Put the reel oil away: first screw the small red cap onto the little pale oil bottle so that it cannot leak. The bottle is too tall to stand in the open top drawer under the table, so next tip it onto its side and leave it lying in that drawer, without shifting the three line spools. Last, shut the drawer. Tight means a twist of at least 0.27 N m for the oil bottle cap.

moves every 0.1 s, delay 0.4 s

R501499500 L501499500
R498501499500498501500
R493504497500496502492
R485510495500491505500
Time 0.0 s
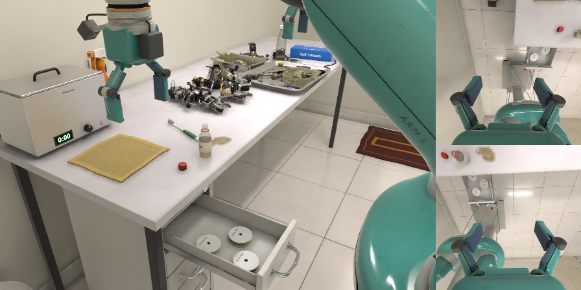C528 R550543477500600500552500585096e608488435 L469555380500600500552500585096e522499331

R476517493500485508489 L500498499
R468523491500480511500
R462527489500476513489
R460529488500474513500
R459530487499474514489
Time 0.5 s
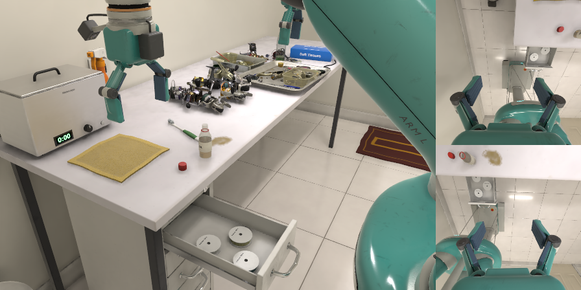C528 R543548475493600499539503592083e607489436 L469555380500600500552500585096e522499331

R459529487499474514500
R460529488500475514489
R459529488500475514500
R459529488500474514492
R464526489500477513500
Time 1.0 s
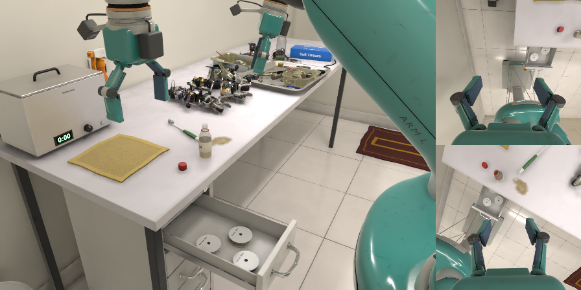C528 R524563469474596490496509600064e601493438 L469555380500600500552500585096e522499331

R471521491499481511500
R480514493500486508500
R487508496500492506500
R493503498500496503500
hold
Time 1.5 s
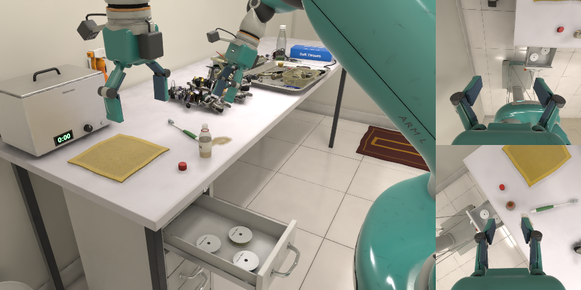C528 R502579462460588474451503587051e587505443 L469555380500600500552500585096e522499331

hold
R501498499
hold
R501499499
R503504497
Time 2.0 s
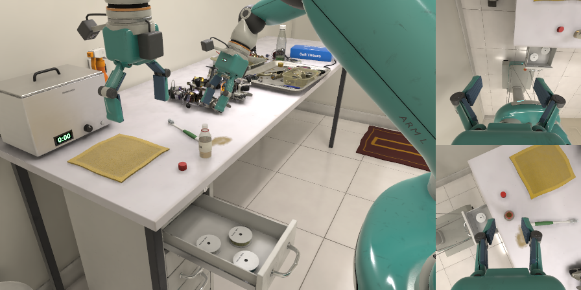C528 R497583461457585469441500581051e582512445 L469555380500600500552500585096e522499331

R503510494500500501492
R500516491
R496520490500500500486
R493519491
R493514494
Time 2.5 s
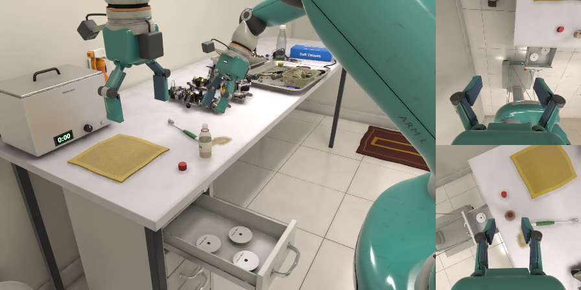C528 R498586459457585469441500581051e583512445 L469555380500600500552500585096e522499331

R495508496
R498504497
hold
hold
R500498500500500500475
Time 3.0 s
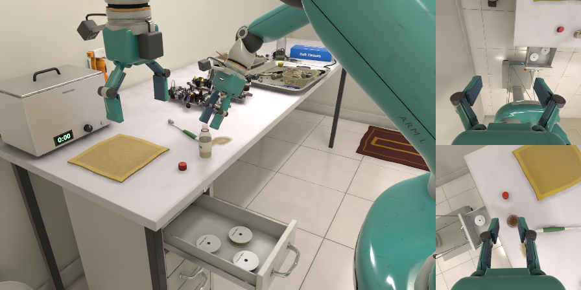C528 R495594456457585469441500581037e580515445 L469555380500600500552500585096e522499331

hold
R501499499
hold
hold
hold
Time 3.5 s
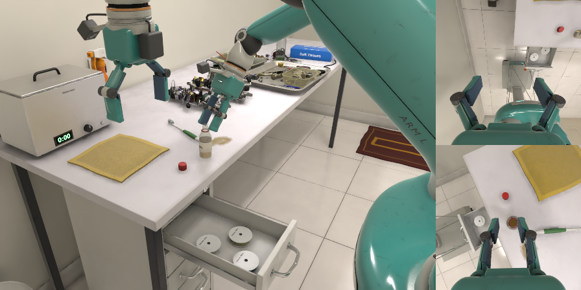C528 R494595455457585469441500581037e579516445 L469555380500600500552500585096e522499331

hold
R500498500500500500496
hold
hold
hold
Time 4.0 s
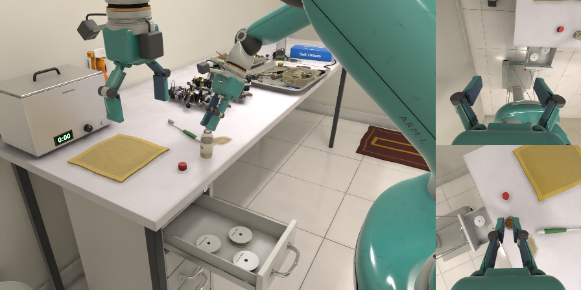C528 R495595455457585469441500581016e579516445 L469555380500600500552500585096e522499331

hold
hold
hold
R502497499
hold
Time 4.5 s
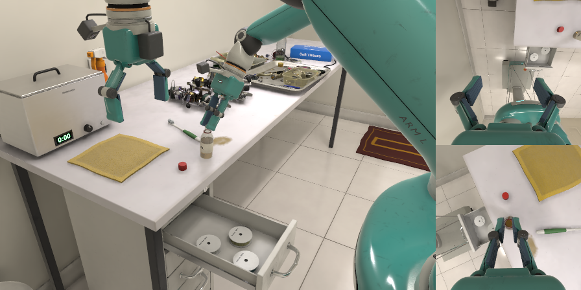C528 R494595455457585469441500581015e579516445 L469555380500600500552500585096e522499331

hold
hold
R500494500 L504502502501500502500
R500490500 L508506505503501504496
R501482499 L516512511507503508500
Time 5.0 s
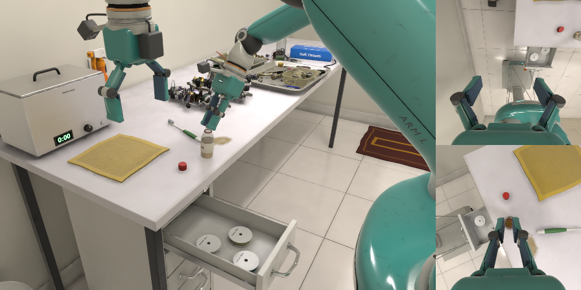C528 R495595455457585469441500581015e579515445 L469555380500600500552500585096e522499331

R502477497500499500500 L523518516510504512491
R504480490500494500500 L529524520512504515500
R505486482500489500500 L533528523514504517495
R505492480500488500500 L531526522514505516500
R505497481500489500500 L527521519512505514500
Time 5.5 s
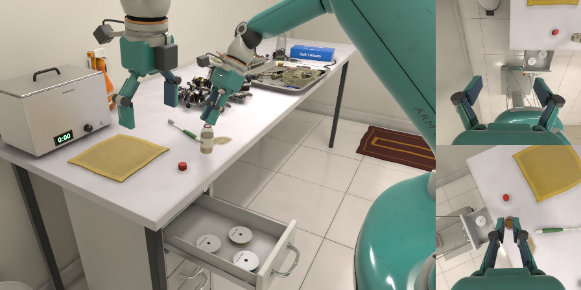C528 R495590455457585469441500581015e580514444 L473560384491599507554499584092e525494328

R505499482500489500500 L524519517510504512500
R505500481500488500500 L521516515509503510500
R505501480499488500500 L518513512508502509495
R505501480499489500500 L516512510507502508500
R505501481500489500500 L516512511507503507500
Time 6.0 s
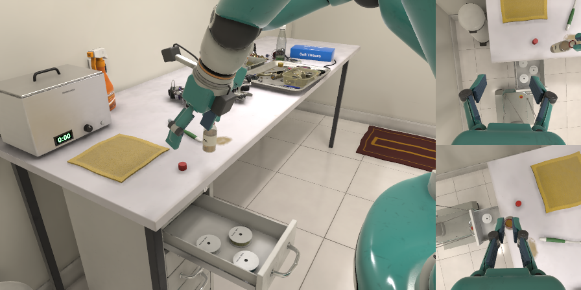C528 R497585445465585461425500566015e580510441 L490575396463587532562497578083e536485322

R505501482500489500500 L515512511507502508496
R505502482500489500500 L517514513508502510500
R505502482500489500500 L521517516510503511500
R505501483500489500500 L523518518511504512497
R504500484500490500500 L524517518511504512500
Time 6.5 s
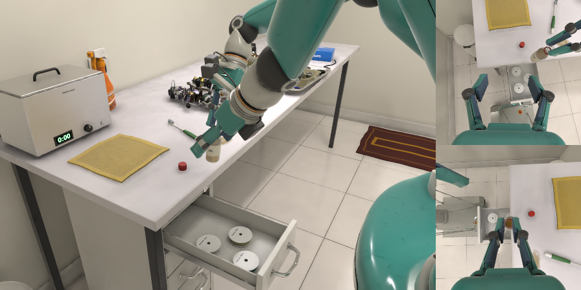C528 R500586436473585454414500550015e578510439 L498583402454577544566497575076e537486327

R503500487500492500500 L522515516510504511500
R503500491500495500500 L516511511507503508500
R502499494500497500500 L509506506504501504500
hold
hold
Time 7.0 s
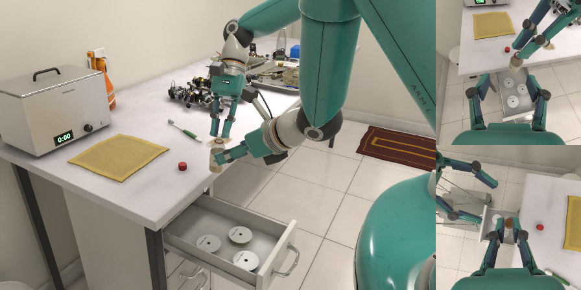C528 R502588426483585450405500532015e576510436 L510593411442557559571499570071e536494344

hold
hold
hold
L501498499
L501497499
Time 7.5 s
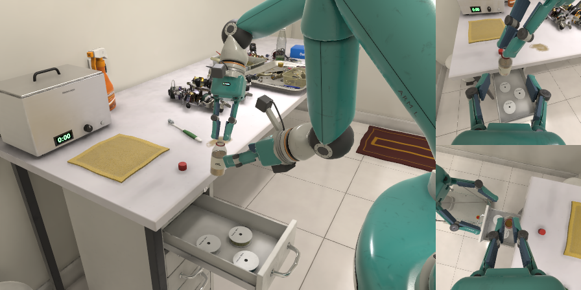C528 R503588424485585449404500528015e575510435 L513596414440550563572500569071e537499353

hold
hold
L498501503500500501497
L494504506500500501492
L490507510
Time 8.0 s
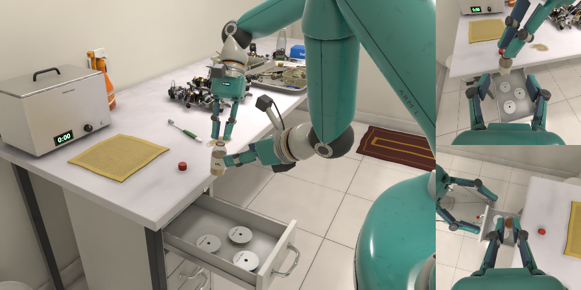C528 R503588424485585449404500528015e575510436 L513595413440550563572500569071e537499353

L488509513500500500490
L487509514
L487509514500500500497
L490508511
L492506508
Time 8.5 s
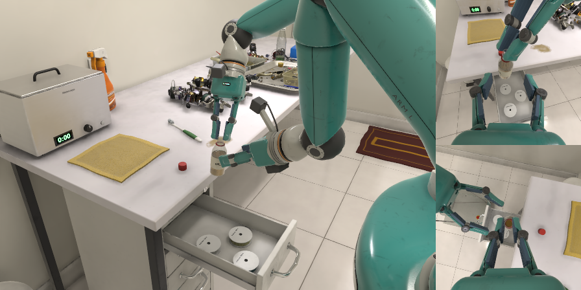C528 R503588424485585449404500528015e575510436 L510598417440550562572500569061e536501354

L495503506
L497501504
hold
hold
L501498500500500500468
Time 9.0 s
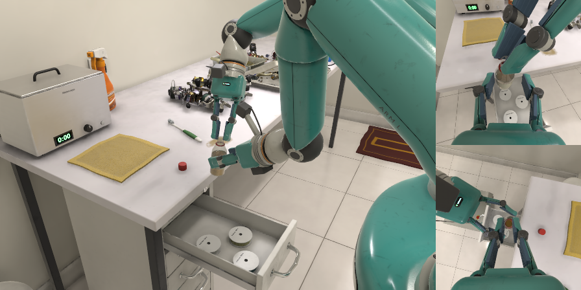C528 R503588424485585449404500528015e575510436 L504603423440550562572500569055e532508358

hold
hold
hold
hold
hold
